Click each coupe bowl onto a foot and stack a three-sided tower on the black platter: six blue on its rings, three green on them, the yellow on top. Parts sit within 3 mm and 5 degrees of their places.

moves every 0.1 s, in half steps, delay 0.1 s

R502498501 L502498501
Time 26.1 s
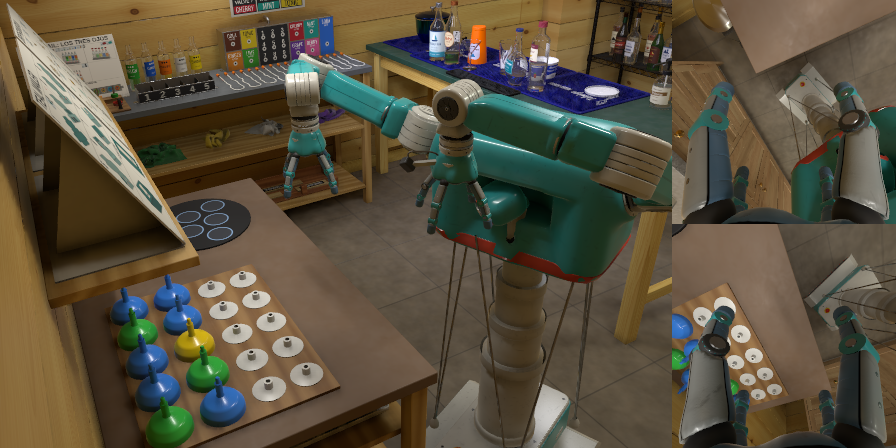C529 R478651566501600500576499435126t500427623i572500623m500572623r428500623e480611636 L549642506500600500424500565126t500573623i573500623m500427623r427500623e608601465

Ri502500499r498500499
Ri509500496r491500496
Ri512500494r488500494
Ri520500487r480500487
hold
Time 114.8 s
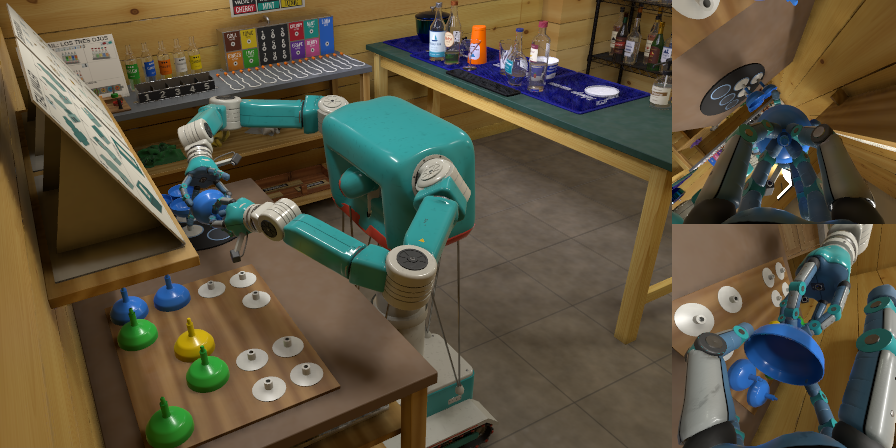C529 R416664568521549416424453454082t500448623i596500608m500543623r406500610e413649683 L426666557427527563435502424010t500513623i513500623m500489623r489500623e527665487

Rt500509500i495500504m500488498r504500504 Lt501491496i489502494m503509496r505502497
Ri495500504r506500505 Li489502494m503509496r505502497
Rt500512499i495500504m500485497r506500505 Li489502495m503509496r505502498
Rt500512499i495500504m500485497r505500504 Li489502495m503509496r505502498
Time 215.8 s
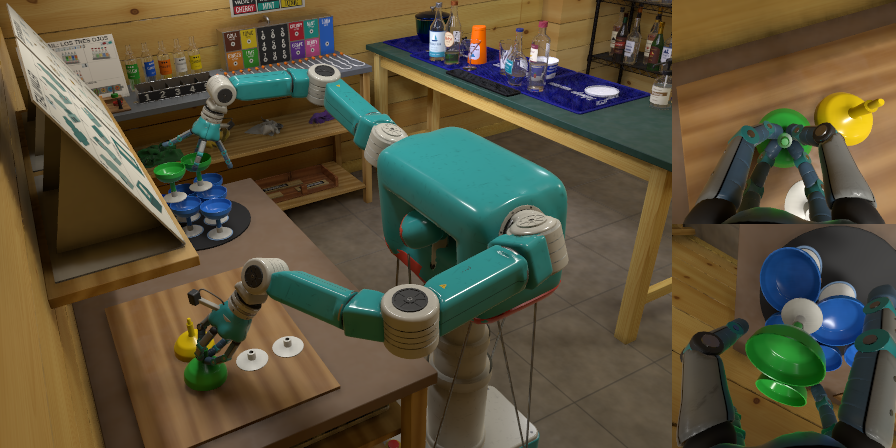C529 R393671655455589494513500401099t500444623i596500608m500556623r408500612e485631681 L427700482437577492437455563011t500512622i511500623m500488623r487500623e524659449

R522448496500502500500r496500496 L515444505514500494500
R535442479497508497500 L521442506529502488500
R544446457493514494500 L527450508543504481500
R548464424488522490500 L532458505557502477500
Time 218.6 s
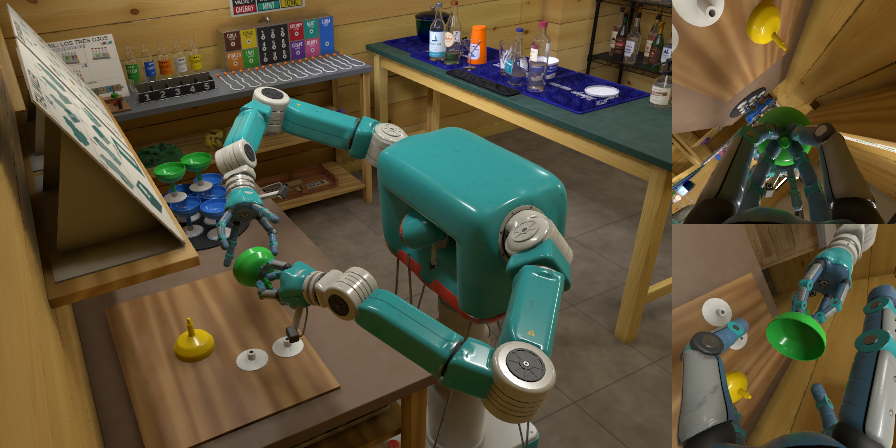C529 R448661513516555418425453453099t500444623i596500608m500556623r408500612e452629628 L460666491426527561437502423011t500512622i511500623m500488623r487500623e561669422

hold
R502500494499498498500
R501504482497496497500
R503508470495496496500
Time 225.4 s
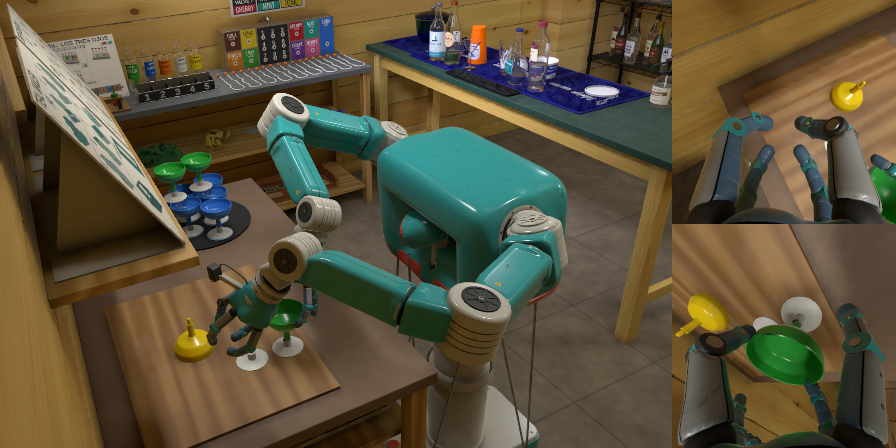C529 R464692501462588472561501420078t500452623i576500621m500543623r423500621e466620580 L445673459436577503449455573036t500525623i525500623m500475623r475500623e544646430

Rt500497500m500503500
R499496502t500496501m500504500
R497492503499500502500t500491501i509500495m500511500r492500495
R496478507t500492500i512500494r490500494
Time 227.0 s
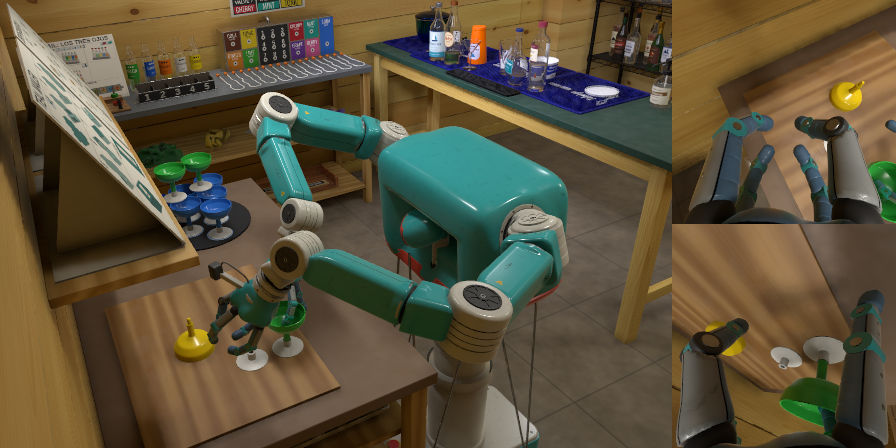C529 R454700513462587468560497420103t500443623i591500613m500560621r404500608e458623593 L445672460436577503449455573036t500525623i525500623m500475623r475500623e544646430

Rm500495503
Rm500494504
R505522504
R509492497m500493504
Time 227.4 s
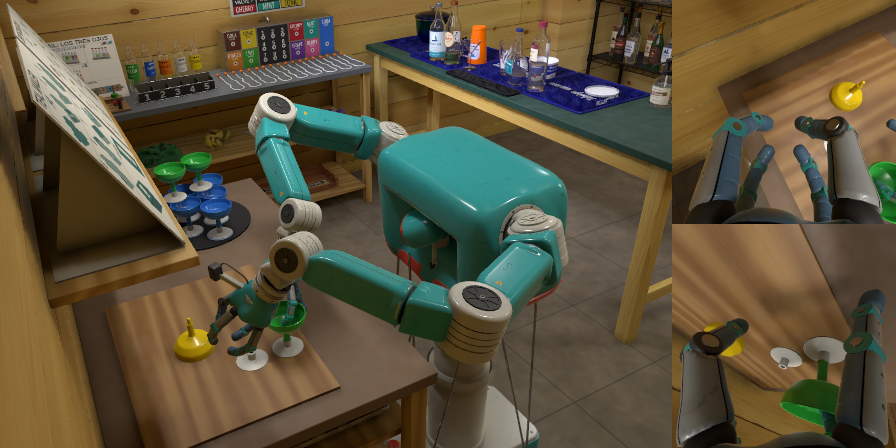C529 R453700513463587466561495421104t500443623i592500612m500561621r404500608e457624594 L445673460436577503449455573036t500525623i525500623m500475623r475500623e544646430

R514458488m500492504e524470474
R523438473e532460470
R531438465m500500499
R535464458m500503498
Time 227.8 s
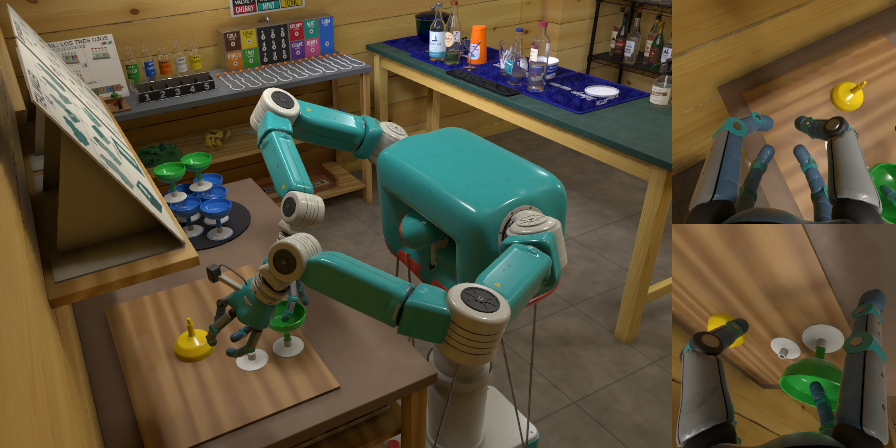C529 R456693510462588470561499421097t500443623i592500612m500554625r404500608e461619591 L444673459436577503449455573036t500525623i525500623m500475623r475500623e544646430

R536490456
R526510470
R514520488t500505500m500497499
R505520497500502500500t500513500m500489500
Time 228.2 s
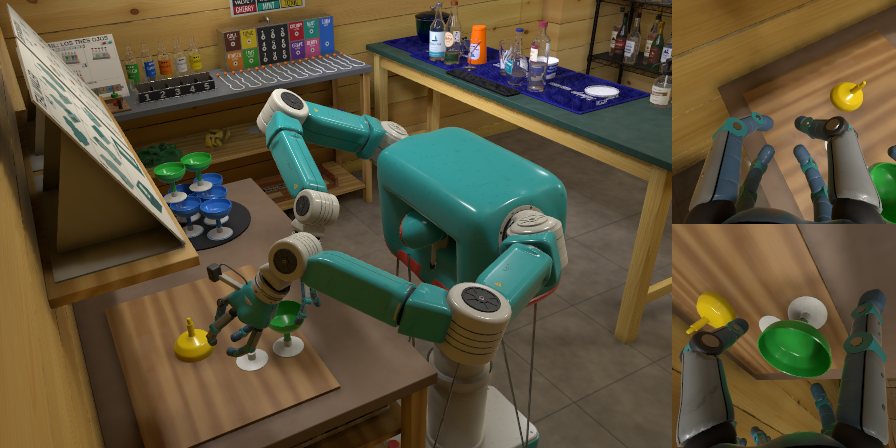C529 R463690502462588471561501421099t500443623i592500612m500556623r404500608e465618582 L445673459436577503449455573036t500525623i525500623m500475623r475500623e544646430

R502512499m500488500
Rt500508500m500488500
Rt500494500m500499500
Rt500497500i503500497m500495500r501500501
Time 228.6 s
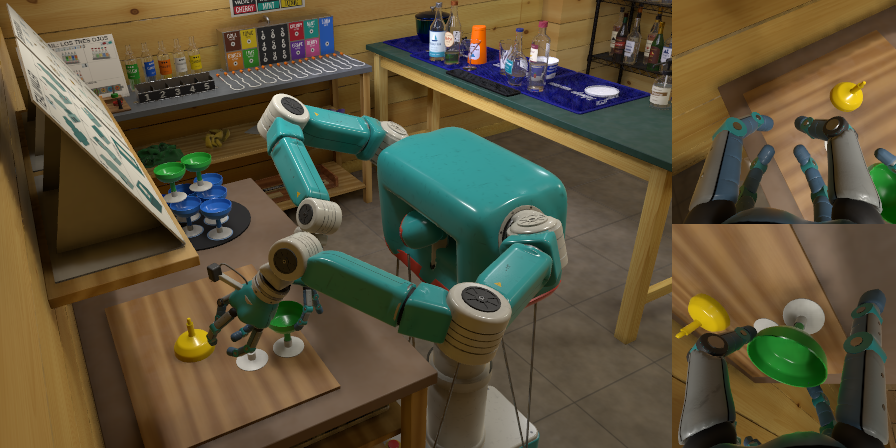C529 R463693501461588472560501420080t500453623i592500612m500547623r404500608e466620580 L445673459436577503449455573036t500525623i525500623m500475623r475500623e544646430

Rt500503500i501500499m500490499r505500504
R499488502t500510500i498500502m500483498
R499478502500502500500t500510499i496500503r505500504
R497464510500504500500t500511499i496500503m500485498r505500504
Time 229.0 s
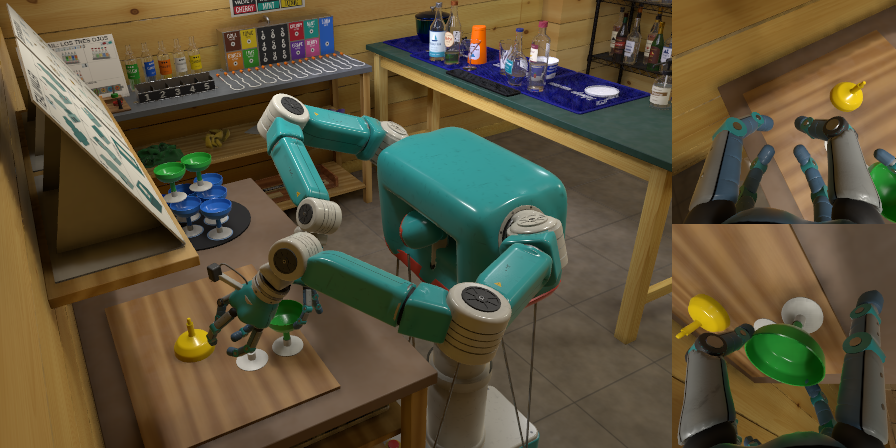C529 R463692501461588472560501420079t500451623i590500614m500543623r407500611e465620581 L445673459436577503449455573036t500525623i525500623m500475623r475500623e544646430

R491454522500506500500t500511499i496500502r505500504e503470526
R479452548500512500500i497500502m500485497r506500504
R466456571500518500500i496500502r506500504
R453464595499526502500i495500503r506500504
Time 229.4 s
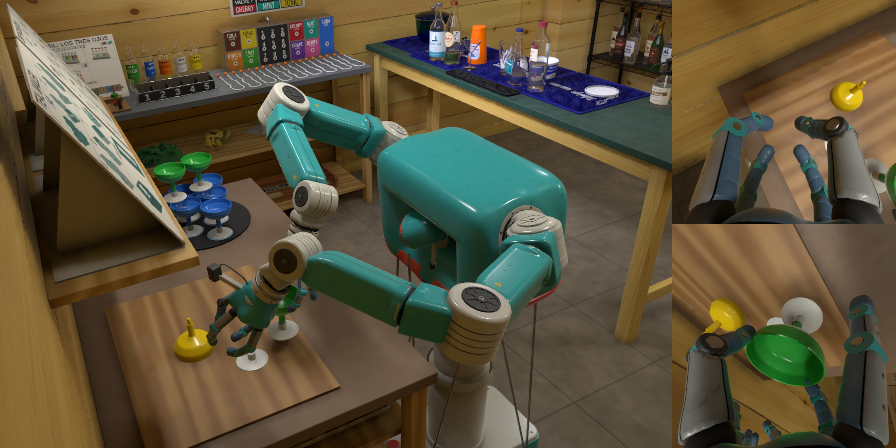C529 R461684507460588474556501417077t500453623i585500617m500543623r413500616e465614587 L445673459436577503449455573036t500525623i525500623m500475623r475500623e544646430

R446472611500532500500r506500503e485474592
R444474617500532500500i495500503m500485498r505500503e490476597
R444474619502532501500e493484600
R444476619502532501500r504500502e498492599
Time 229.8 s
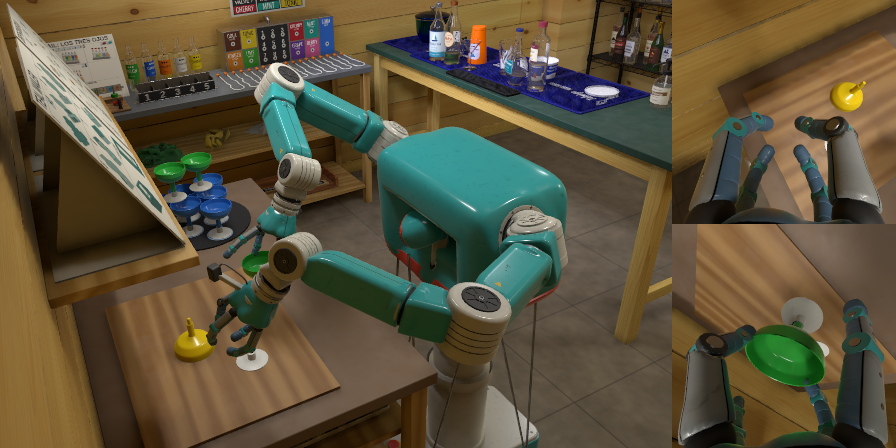C529 R449677530455588483536500407077t500452623i581500620m500543623r420500620e462608607 L445673459436577503449455573036t500525623i525500623m500475623r475500623e544646430

R444476617502532501500e503498601 L501498502
R444474617500532500500e508504598 L500498508
R444474617500532500500e513506596 L495500517
R442474618502534501500e517510591 L484504533
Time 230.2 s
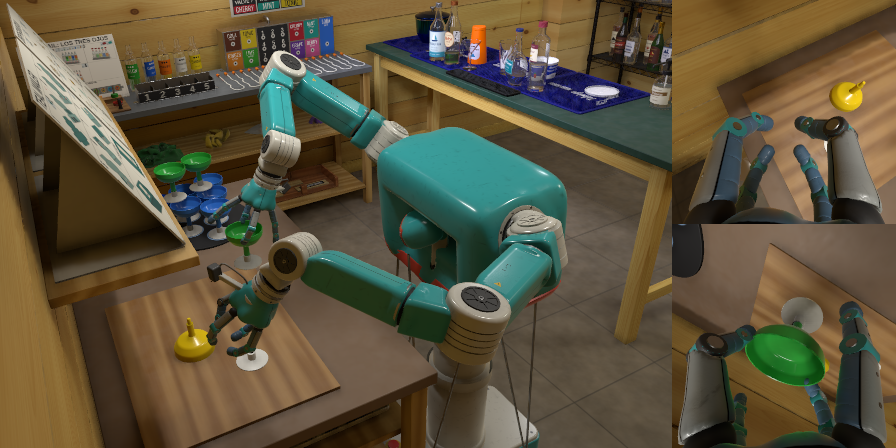C529 R437673557453588494513500401077t500452623i578500621m500543623r423500621e463608630 L444673460436577503449455573036t500525623i525500623m500475623r475500623e544646430

R442474616502534501500e521514583 L474510551
R442474616499532502500e524518580 L467516569
R442474618499532502500e526522574 L461516582
R442476618502532501500e523524563 L460516586499500502500
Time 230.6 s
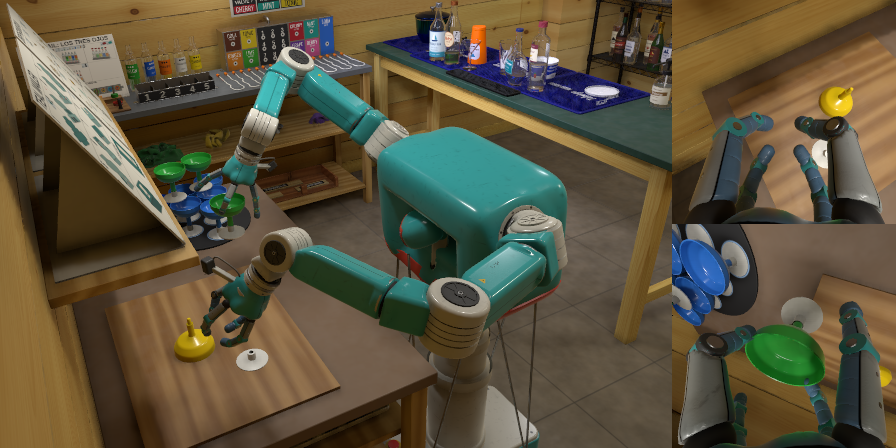C529 R425668584453588506487500401077t500453623i578500621m500543623r424500622e468611650 L439676471436577503449455573036t500525623i525500623m500475623r475500623e537647435

R444480617502532501500e521524554 L460518584
R444486617500532500500e521522548 L460518584
R445492615500532500500 L460518584
R451498602501528502500 L464522573
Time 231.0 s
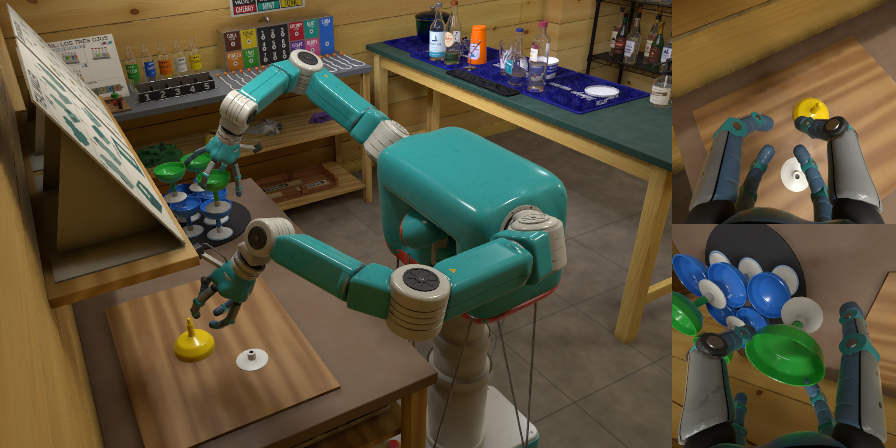C529 R412665611456588517464500407077t500453623i578500621m500542623r424500622e473616663 L430680490436577503449455573036t500525623i525500623m500475623r475500623e524648448

R459504582501524502500 L466526557
R473504555500516500500 L475522536
R487504530500508500500 L484518518
R496500513 L494510507
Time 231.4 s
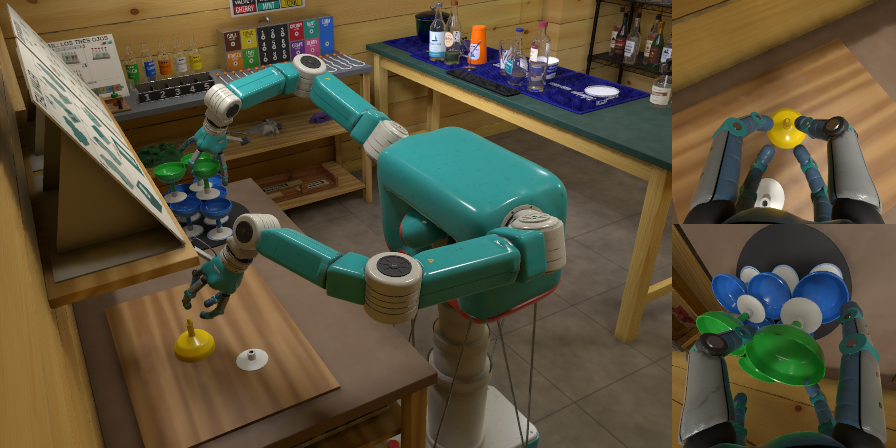C529 R403666629460588524448500415077t500453623i578500621m500542623r424500622e475620668 L422686503436577503449455573036t500525623i525500623m500475623r475500623e517651460

hold
hold
hold
hold
hold
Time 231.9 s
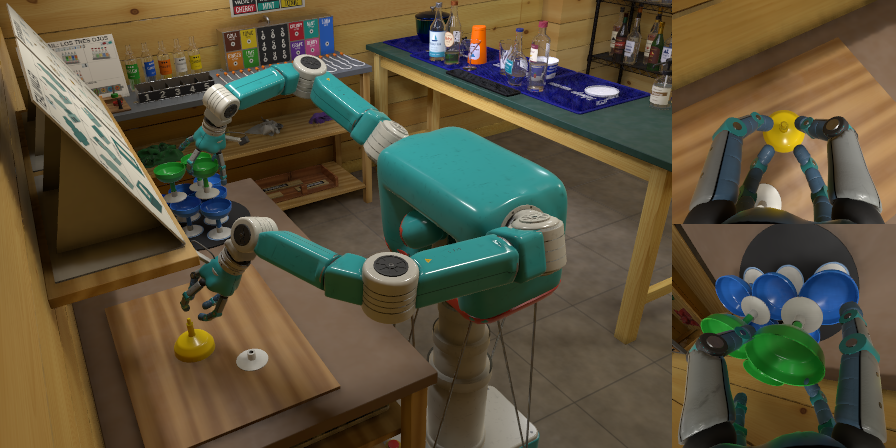C529 R403666631460588525447500415077t500453623i578500621m500542623r424500622e475621668 L421688503436577503449454573036t500525623i525500623m500475623r475500623e516652461

R497502503 L500506500
R490510505501500498500 L496516499
R485518510499500496500 L492526500
R483520509 L487534500
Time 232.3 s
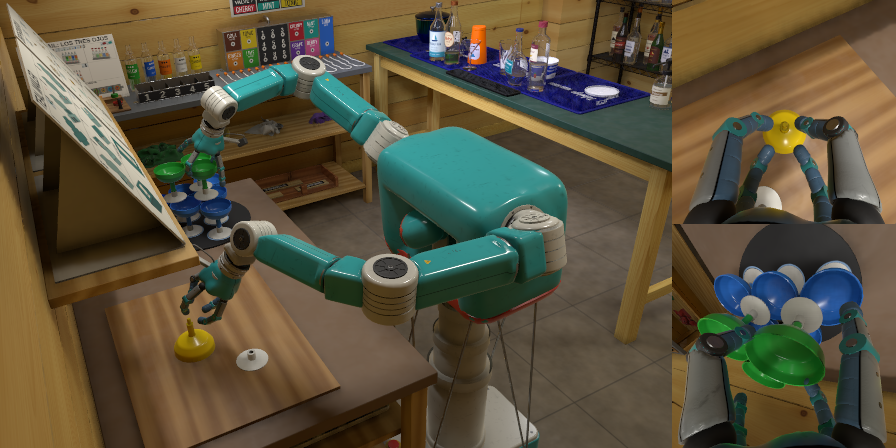C529 R401668632461589525446501416077t500453623i578500621m500542623r424500622e474621668 L421690503436577503449454573036t500525623i525500623m500475623r475500623e516653462

R489514507 L487538502
R497510503 L487536500
L489530501
R502500501 L491524502t500496500i496500500m500504500r504500500
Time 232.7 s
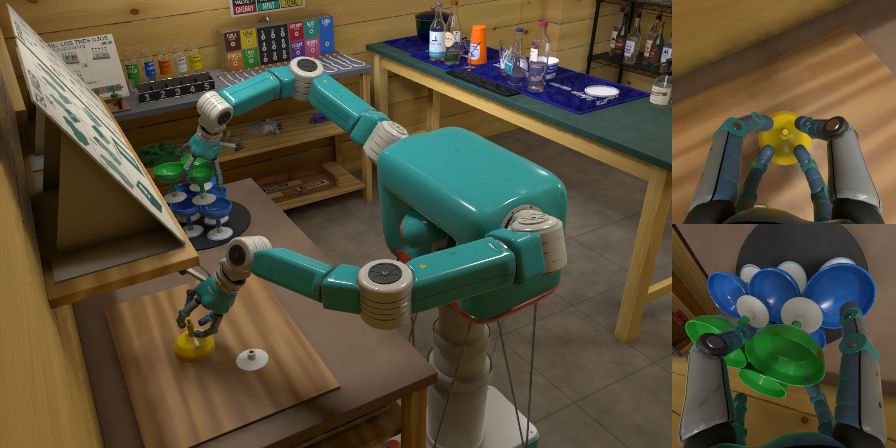C529 R399672633462589525447501415077t500453623i578500621m500542623r424500622e473622667 L417699503436577503449454573036t500525623i525500623m500475623r475500623e515658465

L496514501t500495500r505500500
L499504502t500495500i495500500m500504500r505500500
Lt500495500i495500500m500505500r505500500
Rt500508499m500489498r501500500 Lt500495500i495500500m500505500r505500500
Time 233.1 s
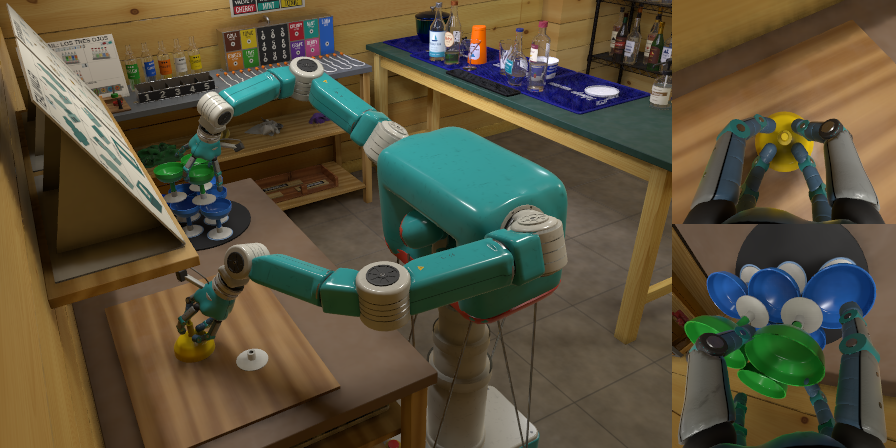C529 R399672633462589525447501415077t500452623i578500621m500542623r424500622e473622667 L416702504436577503449454573027t500520623i520500623m500479623r480500623e514660466

Rt500503500m500496500 Lt500495500i495500500m500505500r505500500
Rt500499500m500501500r499500500 Lt500495500i495500500m500505500r506500500
Rt500498500m500502500r499500500 Lt500495500i495500500m500505500r506500500
Rt500497500m500503500 Lt500495500i495500500m500505500r506500500
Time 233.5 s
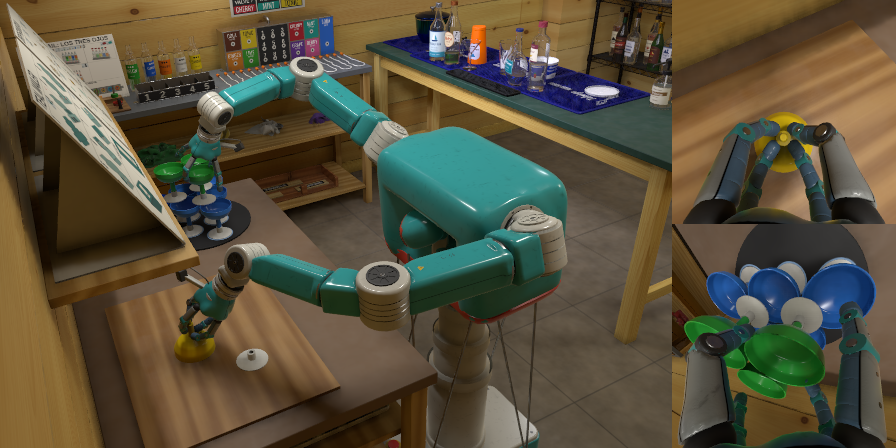C529 R399672633462589525447501415080t500451623i578500621m500544623r423500622e473622667 L416702504436577503449454573015t500514623i515500623m500485623r486500624e514660466

Rt500496501m500504500 Lt500499499i498500499m500501499r502500499
Rt500491500i509500495m500512500r491500495 Lt500496497i494500496m500507496r507500496
Ri513500491r486500492 Lt500493496i489500494m500512494r512500493
Rt500497500i512500492r486500491 Lt500490495i486500493m500515493r515500492
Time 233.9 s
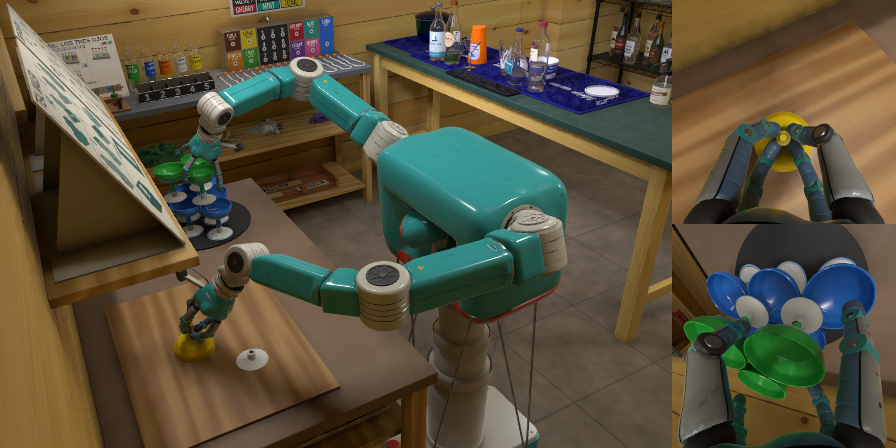C529 R399672633462589525447501415095t500444624i583500619m500552623r419500620e473622667 L416702504436577503449454573013t500512623i513500623m500485623r487500624e514660466

Rt500501500r491500493 Lm500514493
Ri505500496r494500495
Rr493500494
Ri503500497
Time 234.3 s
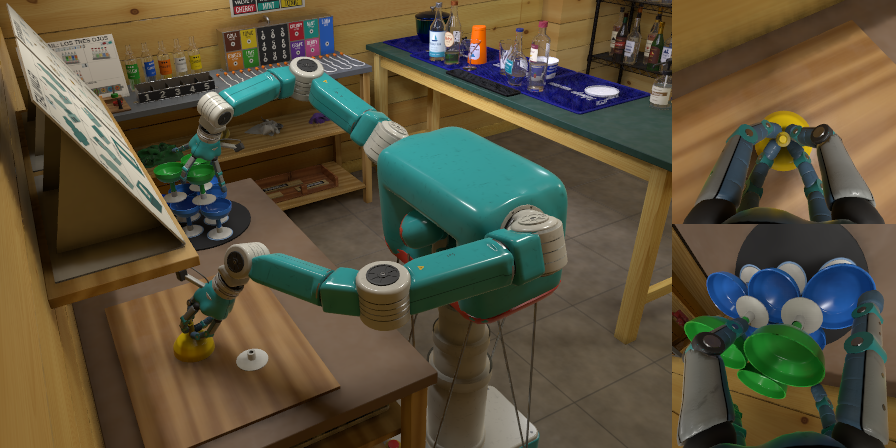C529 R399672633462589525447501415100t500443624i591500613m500556623r409500613e473622667 L416702504436577503449454573012t500511623i513500623m500485623r487500624e514660466

Ri503500497r497500497
Ri506500495r499500499
Ri505500496
hold
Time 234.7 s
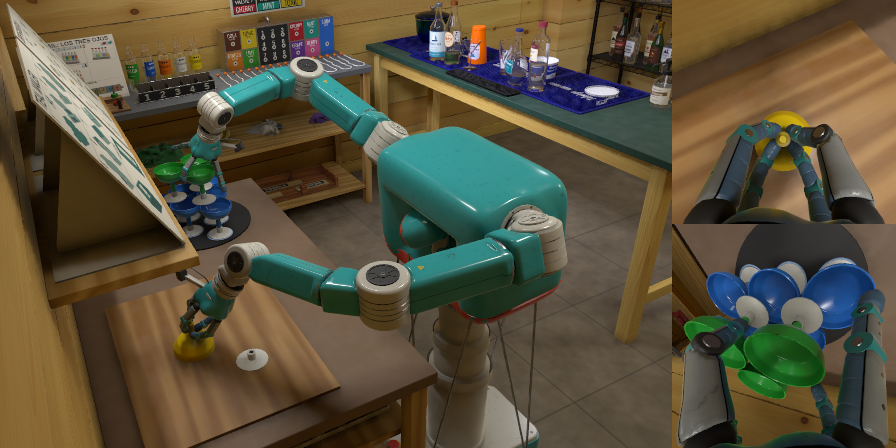C529 R399672633462589525447501415100t500443624i593500611m500557623r404500609e473622667 L416702504436577503449454573012t500511623i513500623m500485623r487500624e514660466

Ri502500498 L500498500
R502492501 L502488501
R502482501i501500499 L504476501
R510464495498502499500i502500498 L510458501505502497500
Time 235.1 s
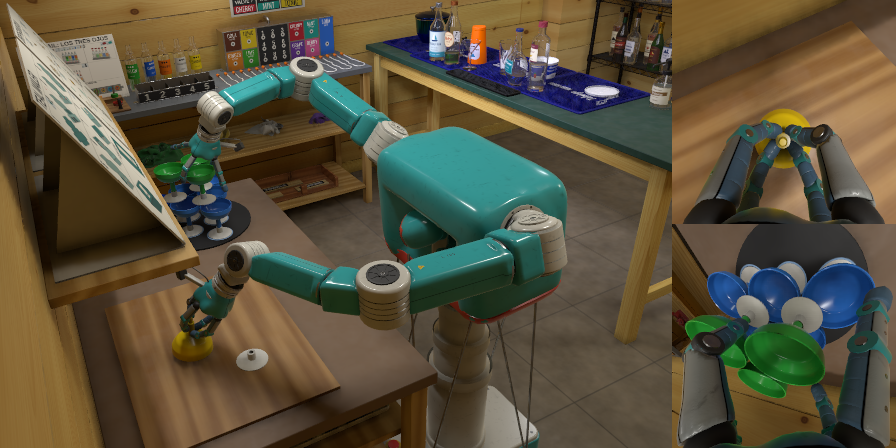C529 R399671633462589525447501415100t500443624i594500610m500557623r404500609e473622667 L416700504436577503449455573011t500511622i512500623m500486623r488500623e514659466

R519448485e507482496 L516444501513502491500
R532442464491506502500e507478492 L526444495527500485500
R542448442485514502500e503478488 L534450489540498477500
R548466416474522503500 L541460487551498469500
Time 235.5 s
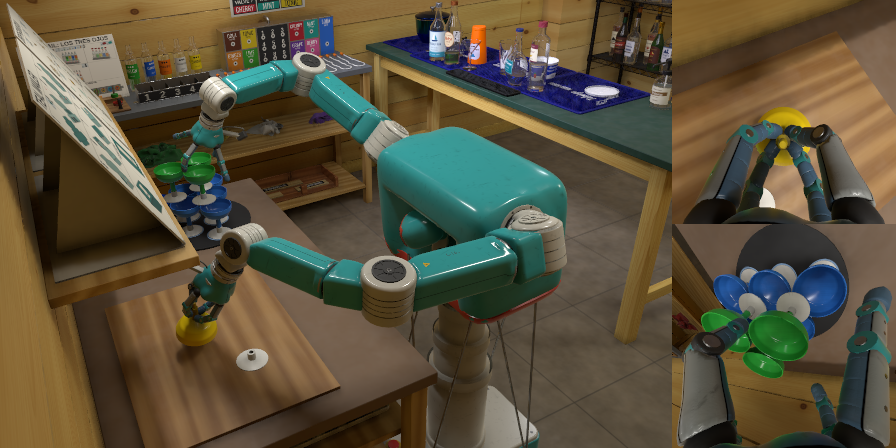C529 R404661627462590522443496418100t500443624i594500610m500557623r404500609e475619666 L421690503443581515445449566010t500510622i512500623m500487623r488500623e516655463

R552482395465526504500 L544466486560496468500
R553494384458528502500 L545472482564492469500
R552498380454528499500e490482472 L547470483563486471500
R550502379452524494500e491484472 L549470483561480470500
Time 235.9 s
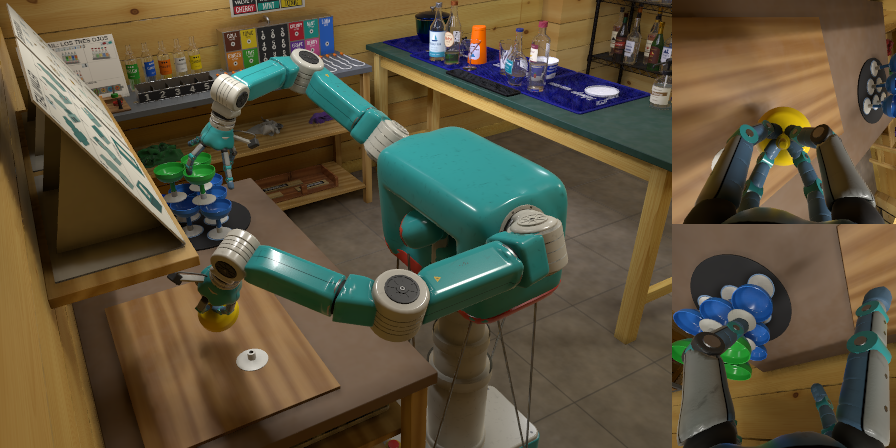C529 R414658603463593504429474435100t500443624i594500610m500557623r404500609e473615661 L431683500461578549428441537010t500510622i512500623m500487623r488500623e519657456

R552502380450518492500e490490476 L549472483560476472500
R552502380449512489500e487496480 L548474485559470476500
R550502379448504487500e485500479 L548472485557466477500
R550502379448494485500e482506478 L550472486552462478500
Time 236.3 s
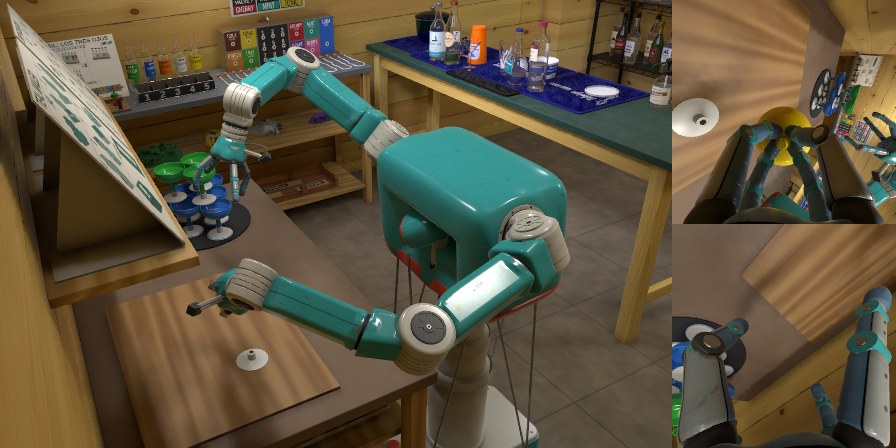C529 R425659574467591474420459457100t500443624i594500610m500557623r404500609e470612655 L441677497462557573414450494010t500510622i512500623m500487623r488500623e528666445

R550502381451486481500e477510472 L550472488551458477500
R550502381454480480500e472514462 L550472488548454479500
R551504377456474481500e466522454 L550472488544450480500
R549502379459468484500 L547472489539452480500
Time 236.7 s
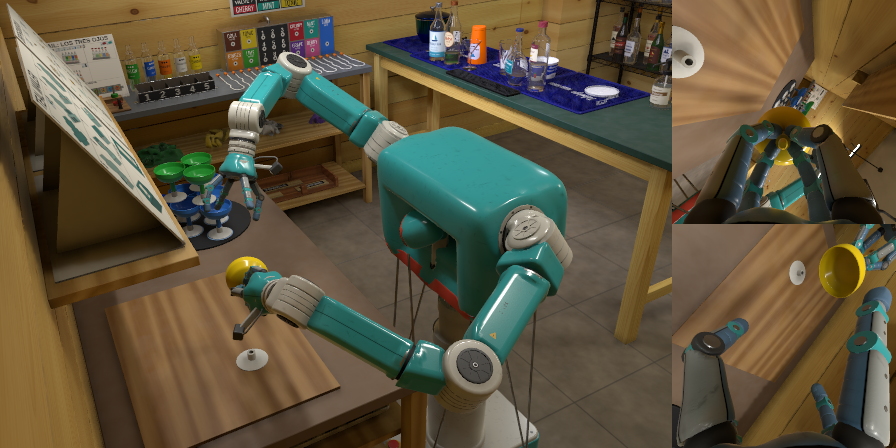C529 R436659547484579441418456463100t500443624i594500610m500557623r404500609e465614648 L452671493444536575417475450010t500510622i512500623m500487623r488500623e544675432

R545502382461466484500 L544474492536456484500
R540502393467468486500 L533480493527466487500
R533502410472472488500 L524486497519478491500
R523500438481480492500e474542453 L513490500510488495500
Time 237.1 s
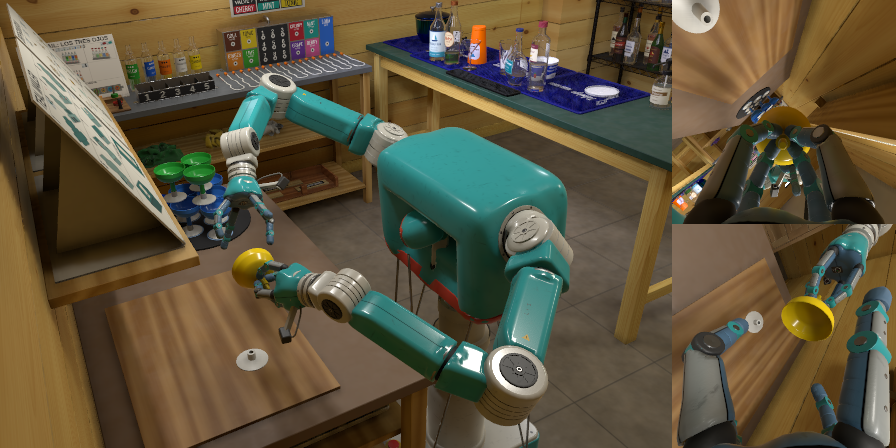C529 R446660519512560421423455455100t500443624i594500610m500557623r404500609e454626632 L460666491427527562435500424010t500510622i512500623m500487623r488500623e560671423

R515498465488488497500e488522471
R509496484
hold
hold
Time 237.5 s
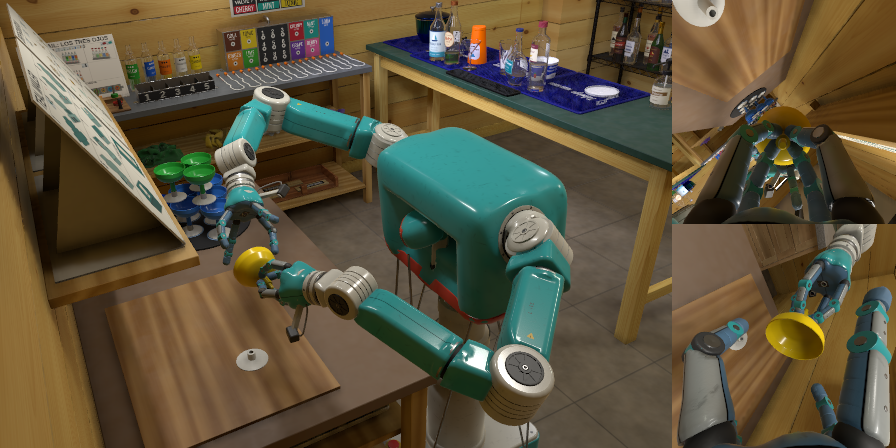C529 R448660513517555418425453453100t500443624i594500610m500557623r404500609e452629628 L460665491426527561437502423010t500510622i512500623m500487623r488500623e560671422

hold
R500500494498498499500
R499504483495496496500
R501510469493492496500
R503512461493492496500
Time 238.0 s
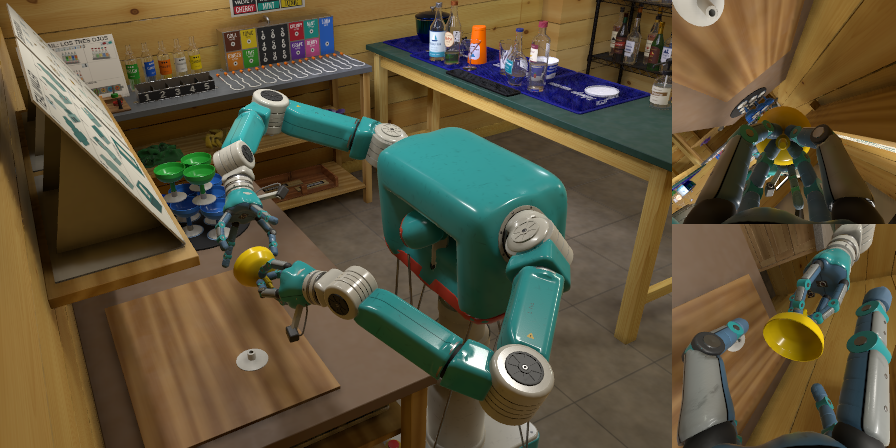C529 R448661511519554418425453453100t500443624i594500610m500557623r404500609e451631626 L460665491426527561437502423010t500510622i512500623m500487623r488500623e560671422

R509510461493494496500
R512504468t500504500i502500498m500496500
R510500480498498499500t500512500m500488500
R510498488m500488500
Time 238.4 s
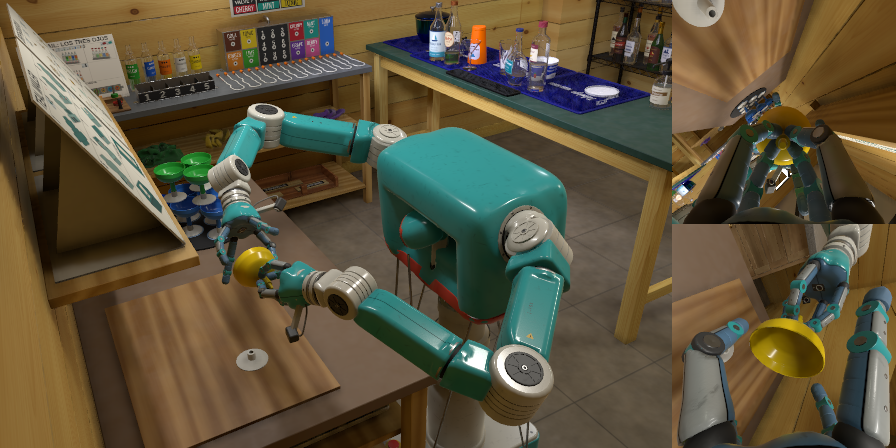C529 R450663503524550417426453451096t500446624i594500610m500555623r404500609e449637618 L460665491426527561437502423010t500510622i512500623m500487623r488500623e560671422

Rm500488500
Rt500493500m500488500
Rt500496500i502500498m500497500
R502498501t500503499i500500499m500494499r503500503
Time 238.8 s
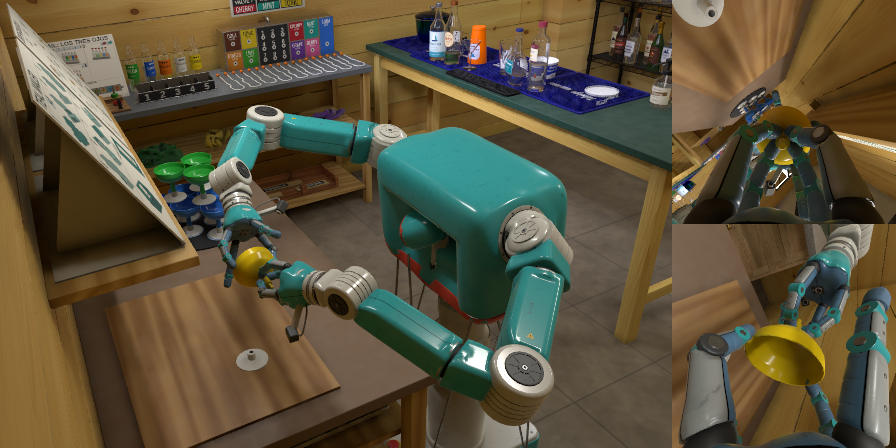C529 R450663502525549417427453451080t500450624i594500611m500544623r404500609e449637617 L460665491426527561437502423010t500510622i512500623m500487623r488500623e560671422

Rt500509499i497500503m500489498r505500504
Ri495500504r505500504
Rt500511499i495500504m500484497r505500504
Rt500511499i495500503m500484497r505500504
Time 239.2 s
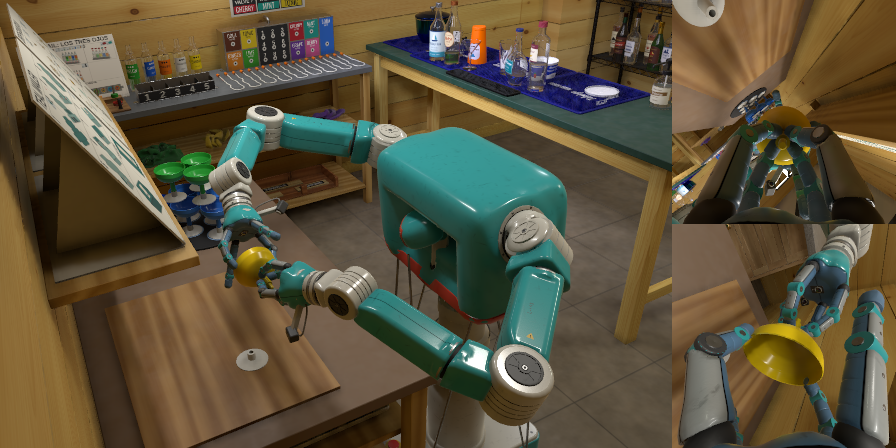C529 R450664501525549417427453451077t500451623i590500614m500541623r408500612e449637617 L460665491426527561437502423010t500510622i512500623m500487623r488500623e560671422

Rt500511499m500484497r505500504
Ri497500502r506500504
Ri494500503 Lt500495497i490500495m501510495r509500495
Lt500498499i497500498m500503498r503500498
